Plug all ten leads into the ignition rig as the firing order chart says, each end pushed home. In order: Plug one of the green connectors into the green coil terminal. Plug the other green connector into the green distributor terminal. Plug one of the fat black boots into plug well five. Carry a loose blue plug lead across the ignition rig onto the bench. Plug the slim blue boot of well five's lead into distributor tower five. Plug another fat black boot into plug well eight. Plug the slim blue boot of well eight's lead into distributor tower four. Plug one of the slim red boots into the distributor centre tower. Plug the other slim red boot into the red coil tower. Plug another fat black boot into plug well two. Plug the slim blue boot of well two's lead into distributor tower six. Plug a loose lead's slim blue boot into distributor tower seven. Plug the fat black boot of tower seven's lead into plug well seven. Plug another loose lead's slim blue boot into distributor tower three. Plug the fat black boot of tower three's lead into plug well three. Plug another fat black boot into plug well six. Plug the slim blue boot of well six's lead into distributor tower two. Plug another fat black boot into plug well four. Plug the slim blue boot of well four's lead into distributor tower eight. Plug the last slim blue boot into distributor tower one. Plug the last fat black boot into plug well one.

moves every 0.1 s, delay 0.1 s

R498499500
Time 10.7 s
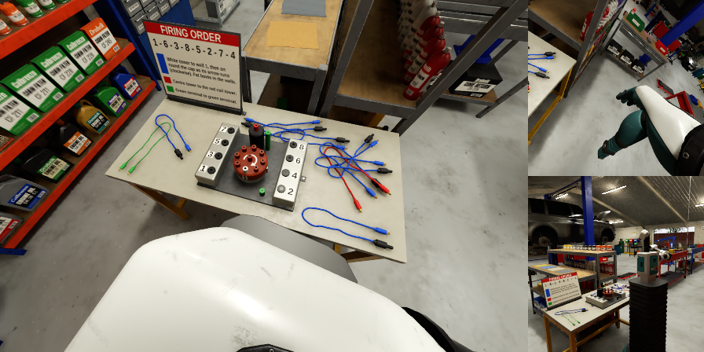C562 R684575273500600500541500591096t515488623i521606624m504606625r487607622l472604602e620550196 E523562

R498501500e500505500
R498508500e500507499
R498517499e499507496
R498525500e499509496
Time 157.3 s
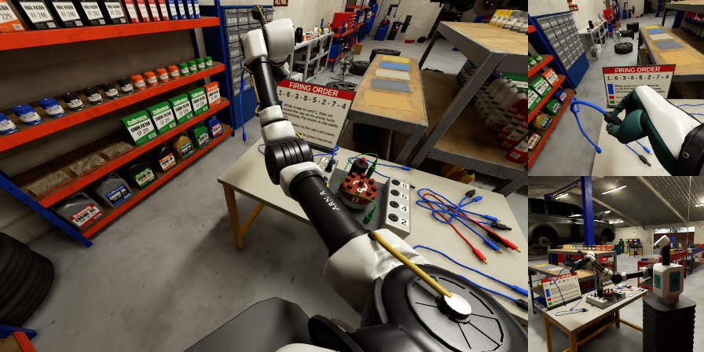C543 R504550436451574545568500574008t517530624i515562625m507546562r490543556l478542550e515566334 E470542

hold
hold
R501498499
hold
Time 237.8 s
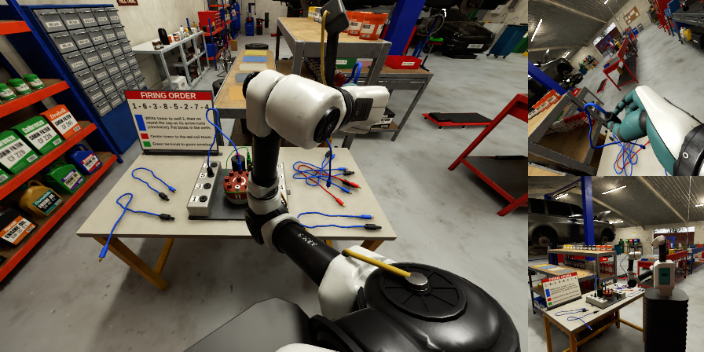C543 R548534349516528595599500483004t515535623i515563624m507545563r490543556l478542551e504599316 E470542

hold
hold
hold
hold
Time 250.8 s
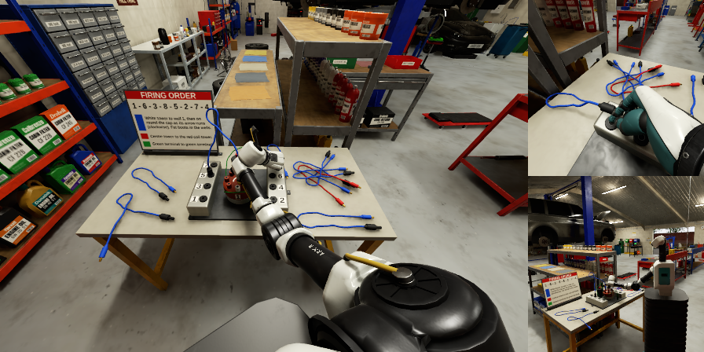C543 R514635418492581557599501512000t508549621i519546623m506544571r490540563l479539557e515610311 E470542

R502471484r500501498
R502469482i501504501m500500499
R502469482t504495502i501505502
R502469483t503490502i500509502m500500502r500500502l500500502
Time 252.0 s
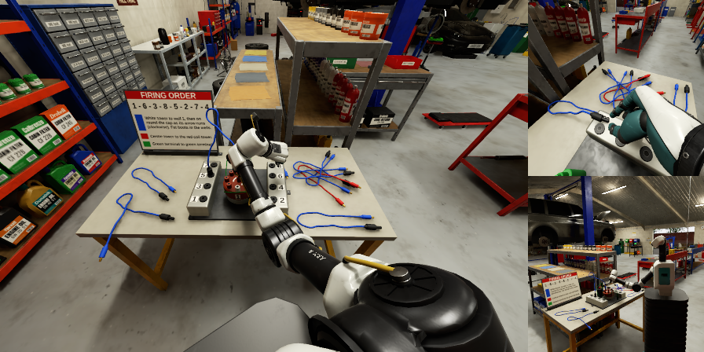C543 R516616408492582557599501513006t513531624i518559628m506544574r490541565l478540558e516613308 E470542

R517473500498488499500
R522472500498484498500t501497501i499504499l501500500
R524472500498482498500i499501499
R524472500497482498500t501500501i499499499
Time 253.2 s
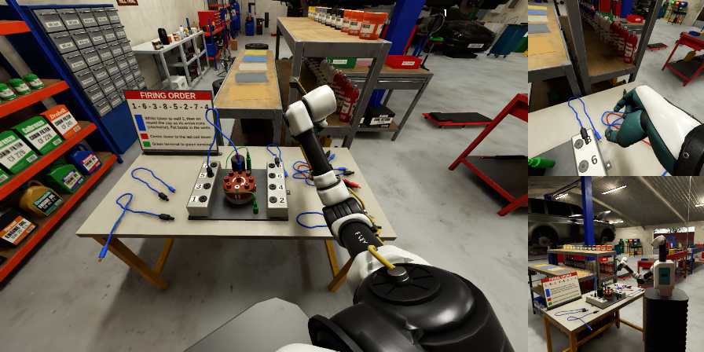C543 R542585408465588532568499574023t515520625i515573625m506544574r490540566l479539559e563598319 E470542

R521471497498482498500
R521471497498482498500
R517475497498486499500
R512482497499490500500
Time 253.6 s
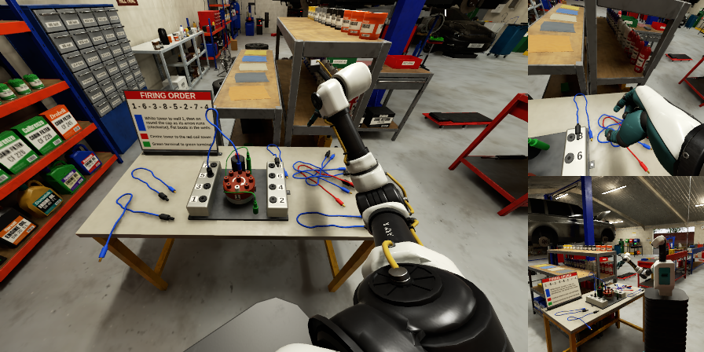C543 R550574406462590520547500588023t515520625i515573625m506544574r490540566l479539559e578585319 E470542

R505490497
R501495498
hold
hold
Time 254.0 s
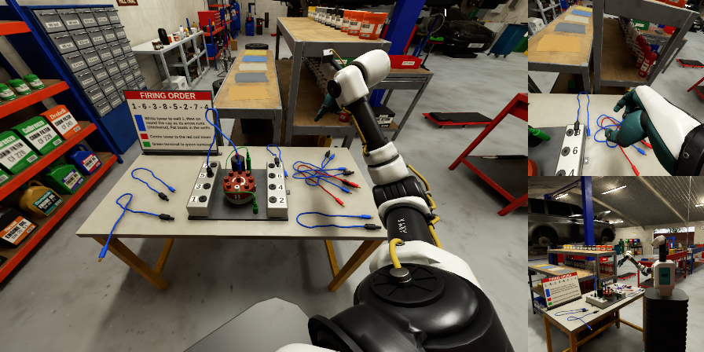C543 R552571406461590517542501591023t515520625i515573625m506544574r490540566l479539559e581582318 E470542

hold
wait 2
R499499499
hold
R499499499
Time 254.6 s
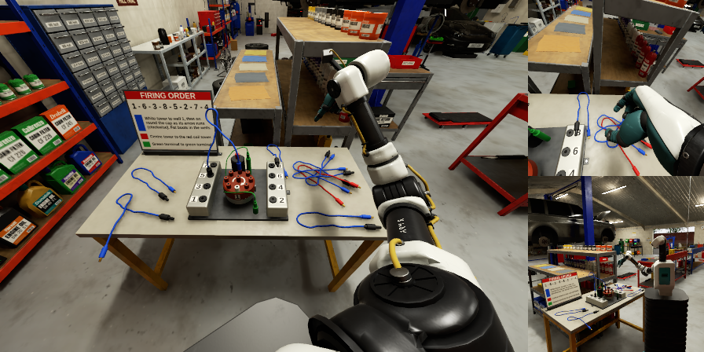C543 R552571406461590518542501591023t515520625i515573625m506544574r490540566l479539559e581583318 E470542

hold
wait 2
B499499501
B498497504
B496495508
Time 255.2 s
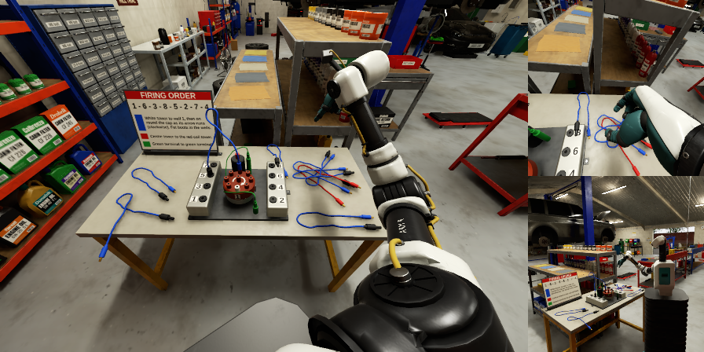C543 R552571406461590518542501591023t515520625i515573625m506544574r490540566l479539559e582583318 E470542

B493492511
B490489515
B488487519
B486485523
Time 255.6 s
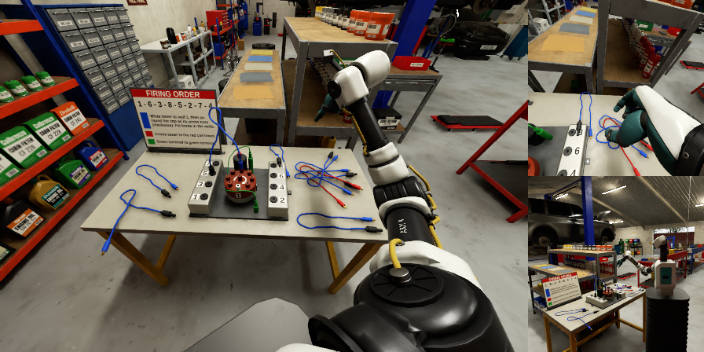C543 R553571406461590518542501591023t515520625i515573625m506544574r490540566l479539559e582582318 E470542

B484482527
B482479530
B481477533
B479475536
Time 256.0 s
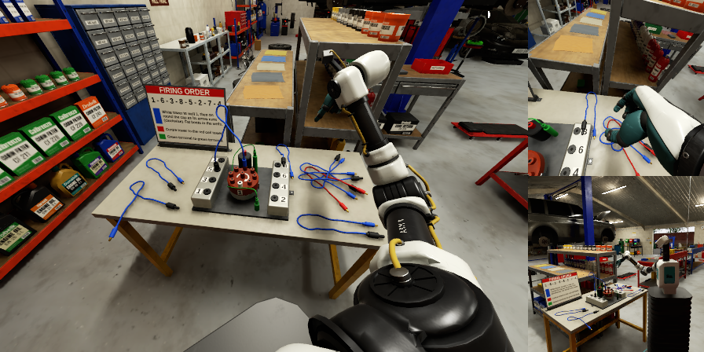C543 R553571406461590518542501591023t515520625i515573625m506544574r490540566l479539559e582583318 E470542

B477473538
B476472541
B474470543
B473468545
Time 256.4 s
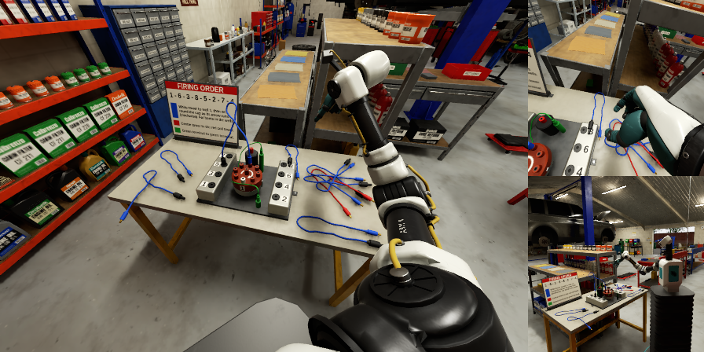C543 R553571406461590518542501591023t515520625i515573625m506544574r490540566l479539559e582583318 E470542

B472467547
B472466549
B471465550
B471465550
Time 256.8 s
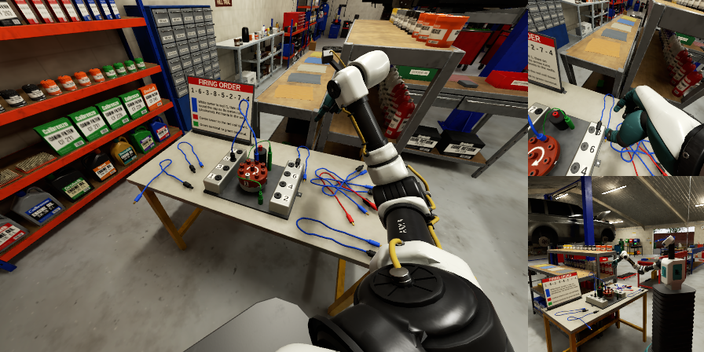C543 R553571406461590518542501591023t515520625i515573625m506544574r490540566l479539559e582583318 E470542

B471465551
B470464551
B469463552
B470464551
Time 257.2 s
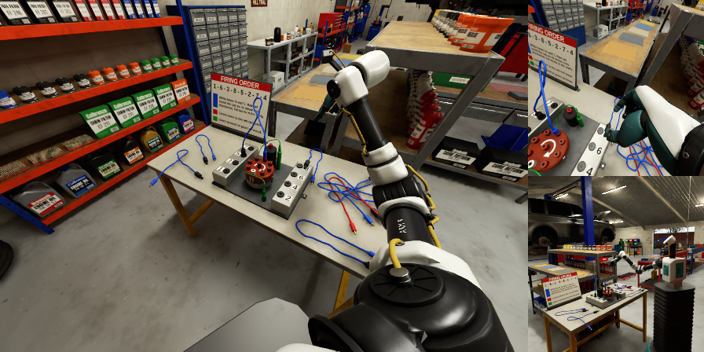C543 R553571406461590518542501591023t515520625i515573625m506544574r490540566l479539559e582583318 E470542

B471465551
B471466549
B472466548
B473467546
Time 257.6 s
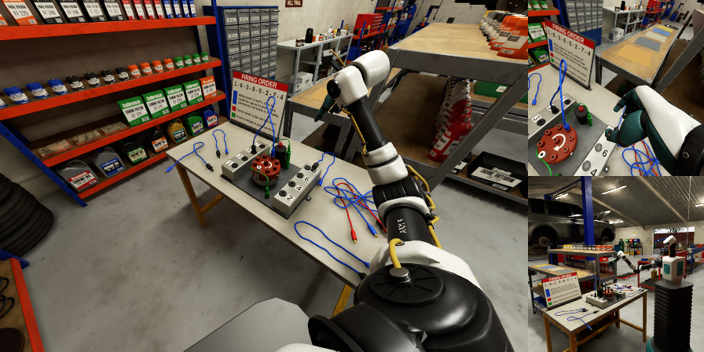C543 R552571406461590518542501591023t515520625i515573625m506544574r490540566l479539559e581583318 E470542

B474469544
B475471543
B476472541
B477474538
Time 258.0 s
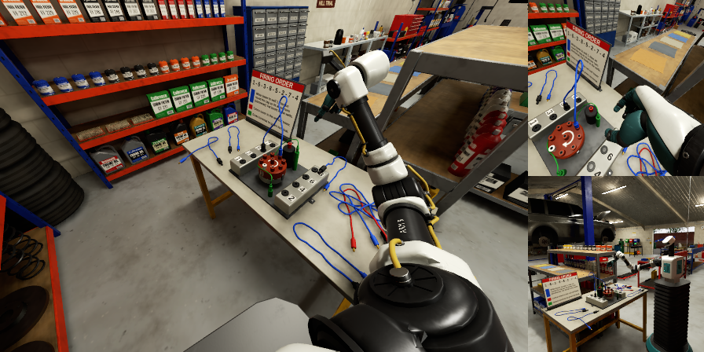C543 R552571406461590518542501591023t515520625i515573625m506544574r490540566l479539559e581583318 E470542

B479476535
B481478532
B483480529
B485482525
